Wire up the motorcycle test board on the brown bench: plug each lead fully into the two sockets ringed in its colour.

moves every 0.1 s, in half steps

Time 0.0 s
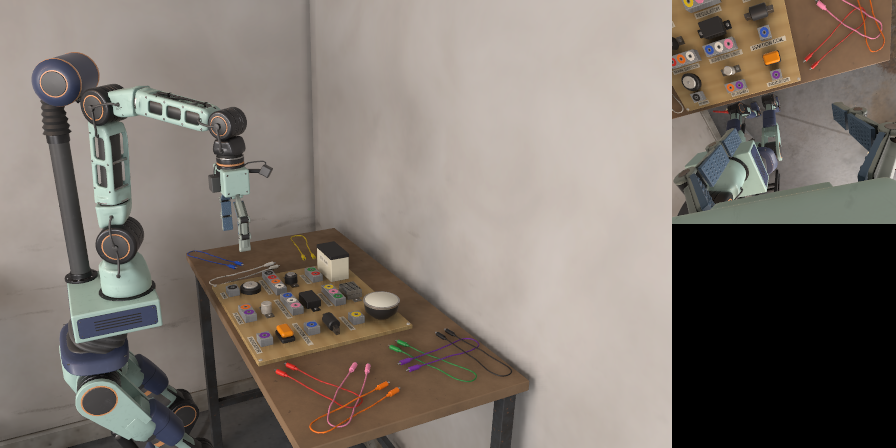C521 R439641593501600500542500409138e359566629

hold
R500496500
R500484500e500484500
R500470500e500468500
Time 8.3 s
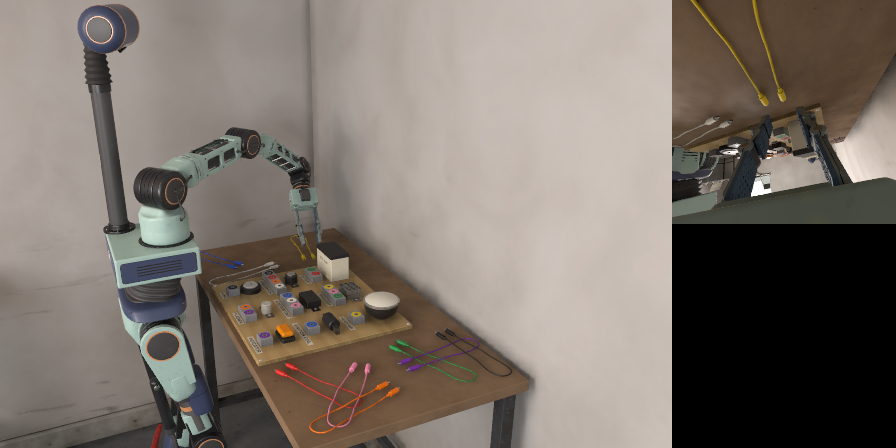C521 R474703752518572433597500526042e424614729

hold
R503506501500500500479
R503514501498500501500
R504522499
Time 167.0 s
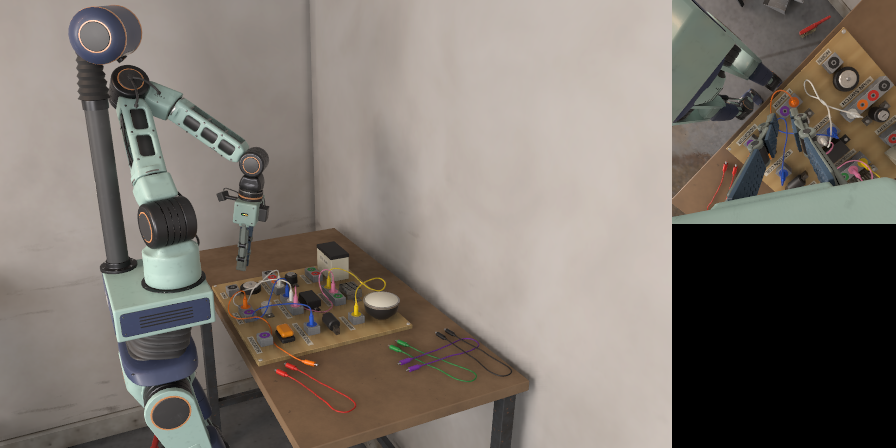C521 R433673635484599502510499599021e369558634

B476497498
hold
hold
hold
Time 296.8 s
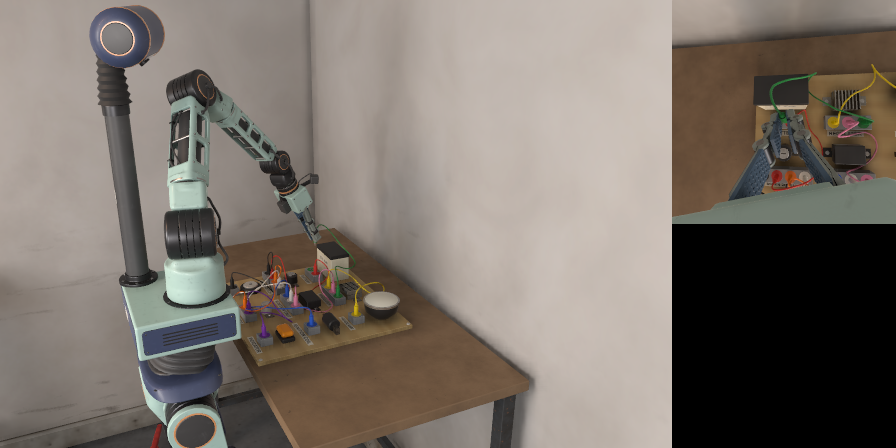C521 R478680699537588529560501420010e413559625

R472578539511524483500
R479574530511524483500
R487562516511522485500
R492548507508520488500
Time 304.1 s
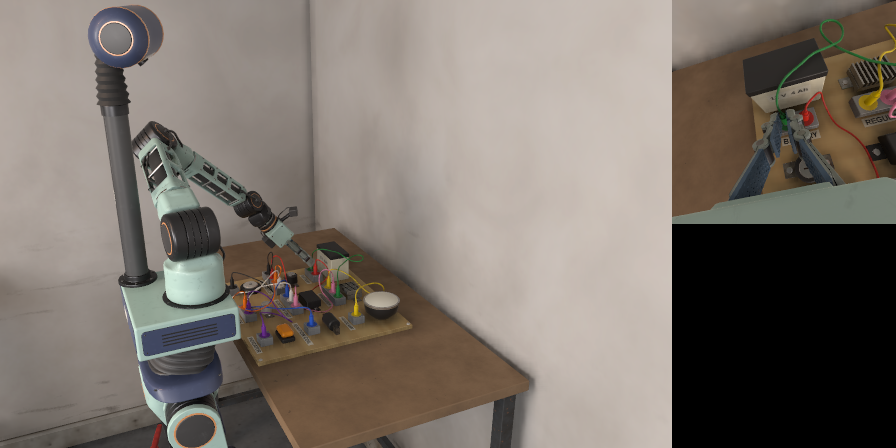C521 R474702704560575528542501409010e382594640

R499524498
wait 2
R499518498
R499508498
R499488498
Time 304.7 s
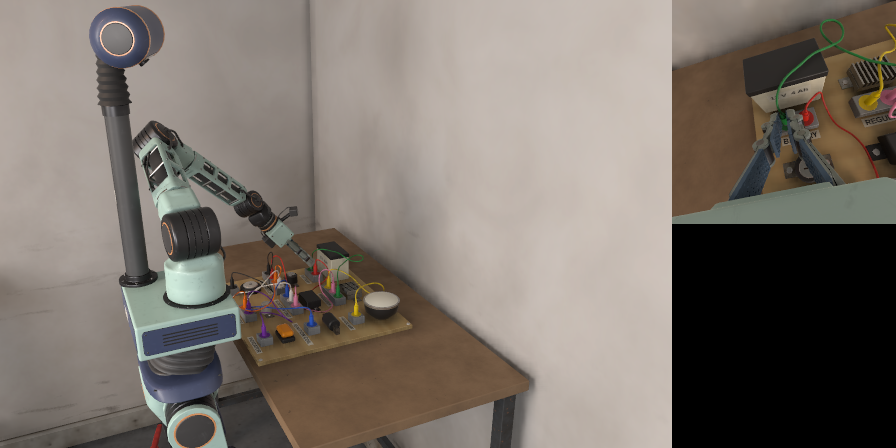C521 R474702704559576527542500409010e382593640

R499464498
R500436500
R497434499e489466476
hold
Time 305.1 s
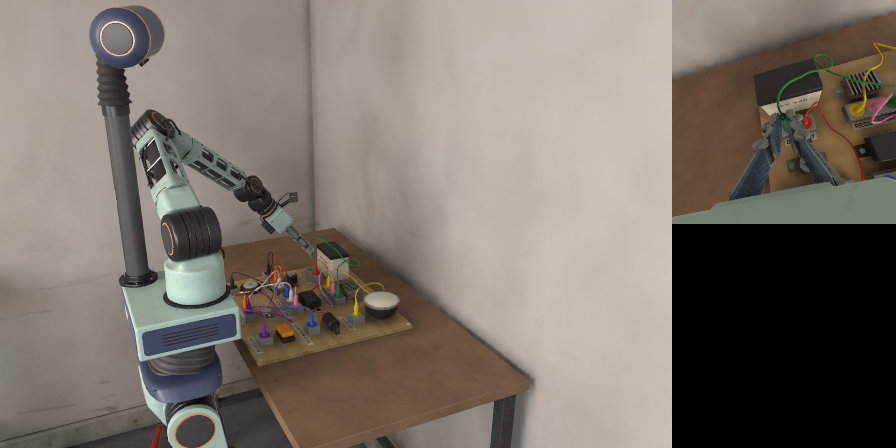C521 R474690704558577527542501409010e382586636

R500502500
R501524502
R500534500
R500528500
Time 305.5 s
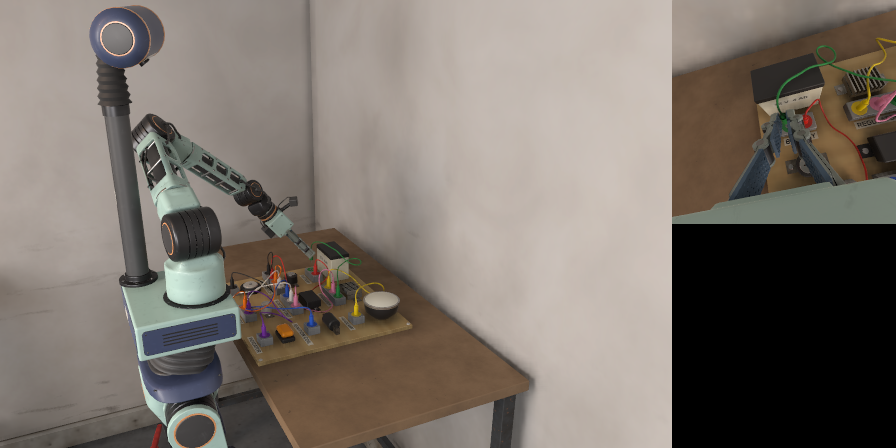C521 R474695704558577527542500409010e381588638

R500518500
hold
hold
hold
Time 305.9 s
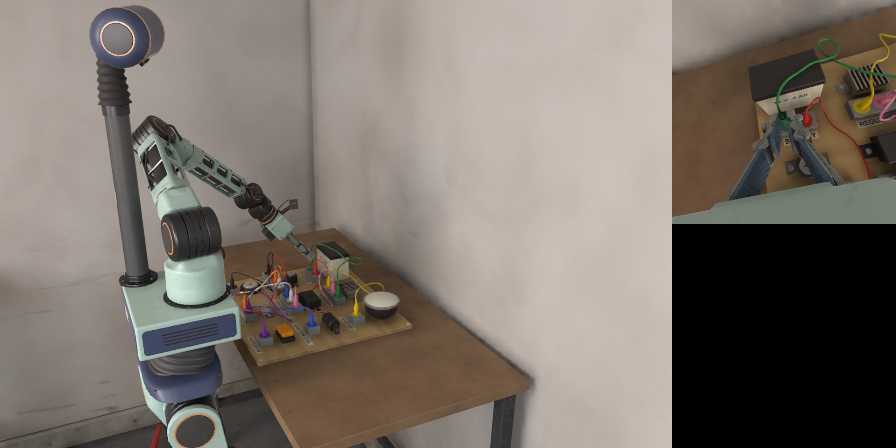C521 R474696704558577527542500409010e382590638

R497504503502500495500
R494508507505500490500
R494510507505500492500
R496512501
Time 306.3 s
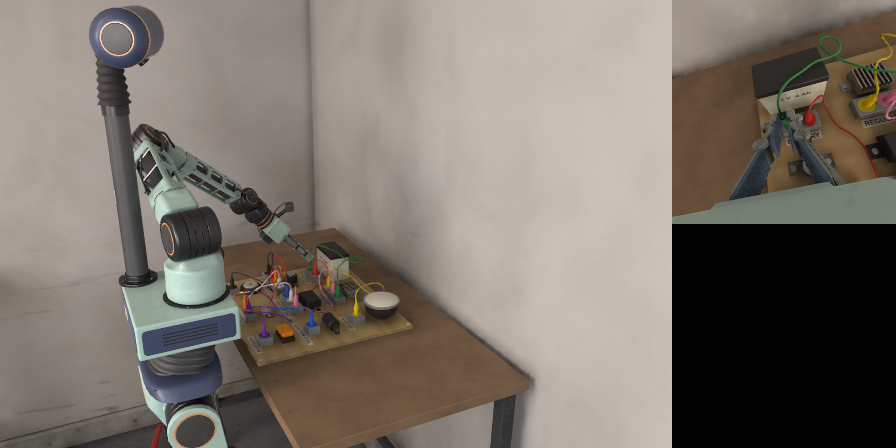C521 R473698705562573529542501409010e377595638

R502512499
R501508497
R499502487
R499500477
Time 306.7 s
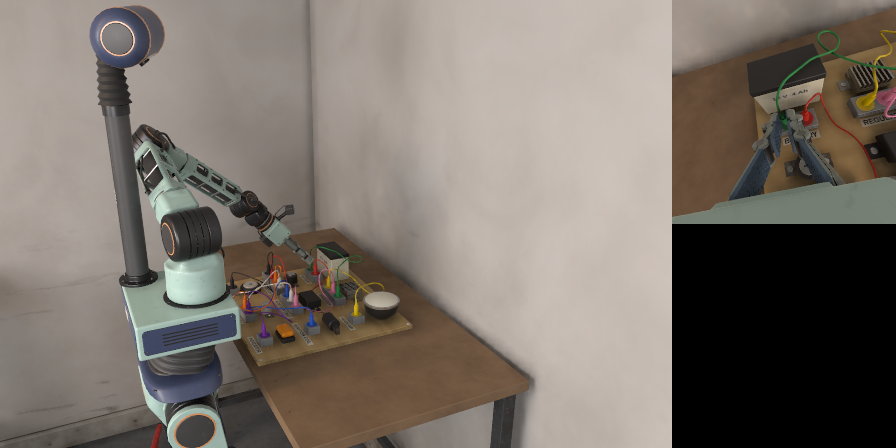C521 R473700703562573529542501409010e377595638

R499500475
R499500477
R499500486
R499500496
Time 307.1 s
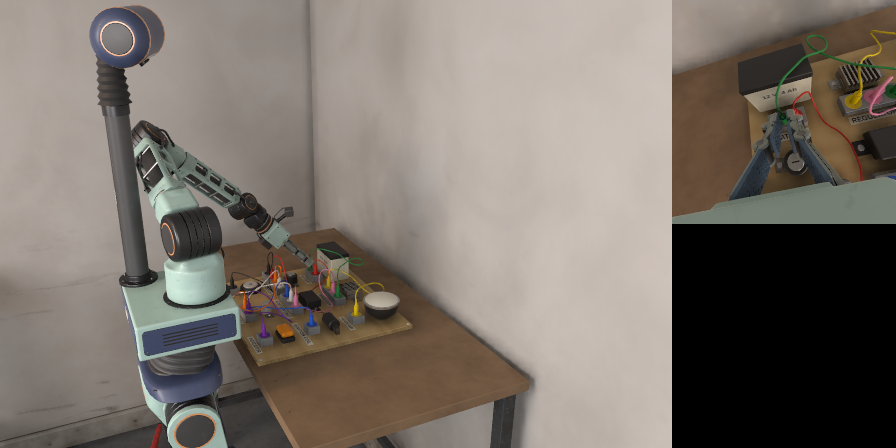C521 R473700699562573529542501409010e377592637

R500500511
R502500523
R502496523
R501494514
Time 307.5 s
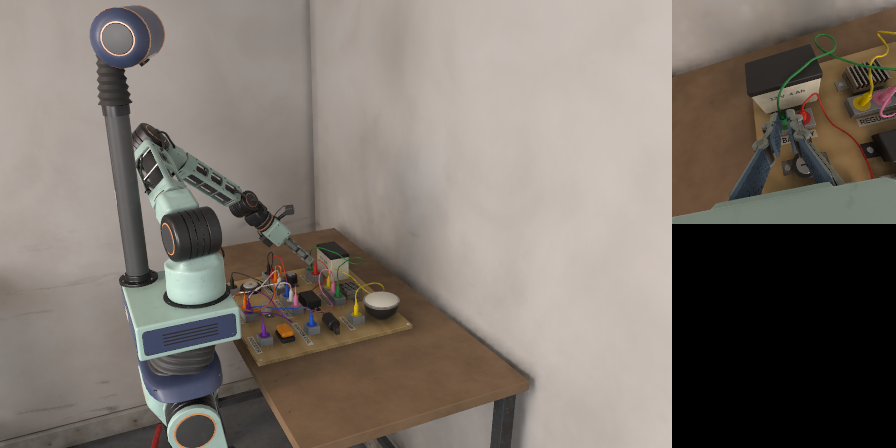C521 R473699703562573529542501409010e377594638

R500496506
hold
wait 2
R501502502498498501500
R501504502
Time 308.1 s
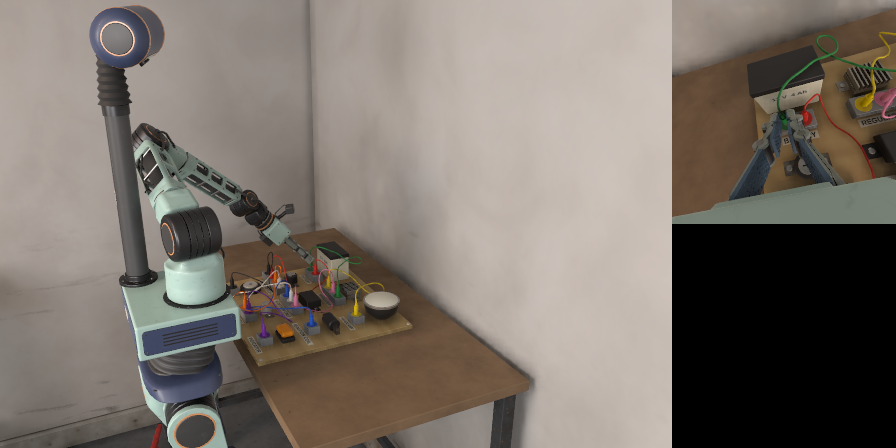C521 R473699704562573529542500409010e377594638

R501506502
R501508502
R500510500
R502516499
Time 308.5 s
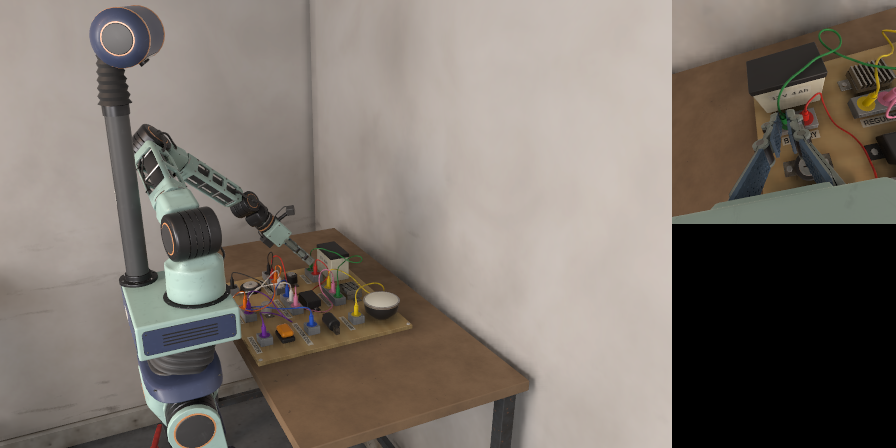C521 R473701704561573529542500409010e378595639

R500520500
R499524498
R497526499
hold
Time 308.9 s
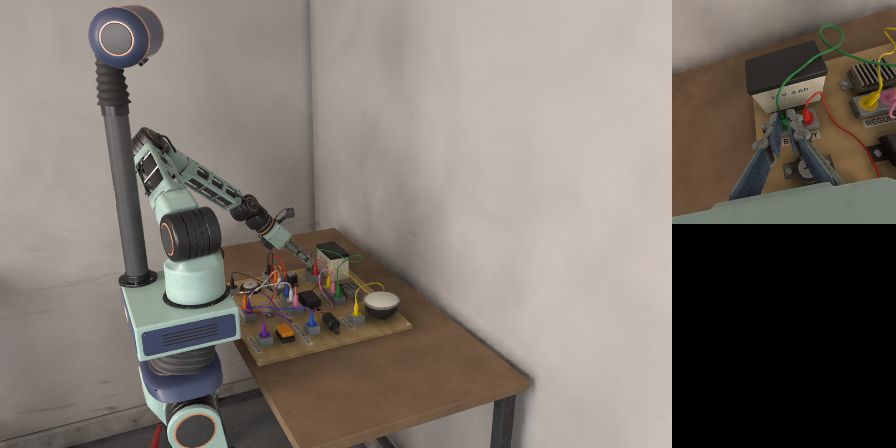C521 R473702704563572530542501409010e377598639

hold
R502522499496500506500
R503522501495500508500
R503524501495502508500
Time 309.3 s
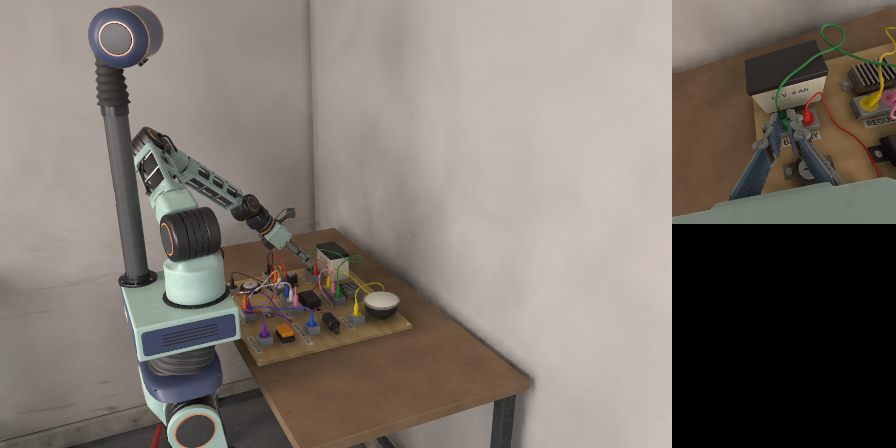C521 R474702705562573529542501409011e379597640

R500526500
hold
hold
hold
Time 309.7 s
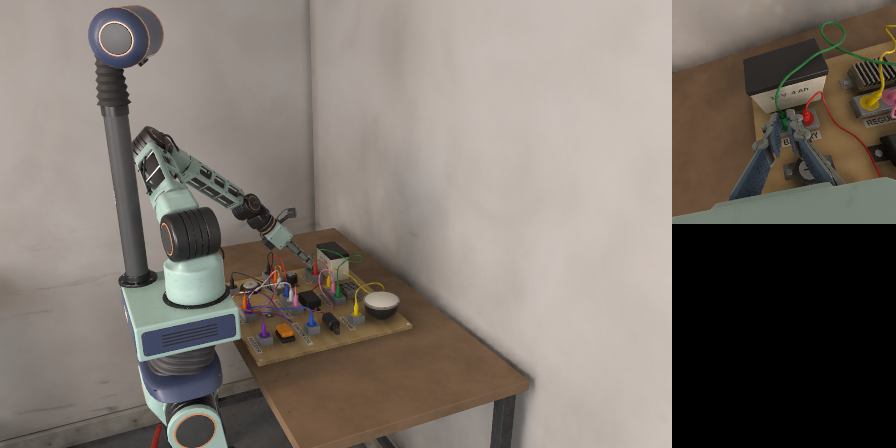C521 R474702705561574529542500409010e379597640

R497514497499500503500
R494504496500500500500
R494502496
hold
